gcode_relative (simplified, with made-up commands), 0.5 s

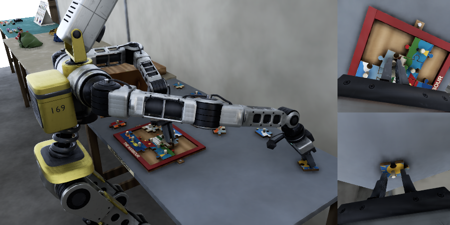R 636 -528 826, 46 -19 -87, 38 92 0, 34. L 316 -131 836, 4 -26 -97, -99 -17 0, 10. Base. Camera -243 -1065 1486, 46 77 -44, 85 -53 -4

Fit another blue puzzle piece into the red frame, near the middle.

T2 G91 G1 X-0.4 Y0.7 Z-6.3 A0.0 B0.0 C0.0 S0.0
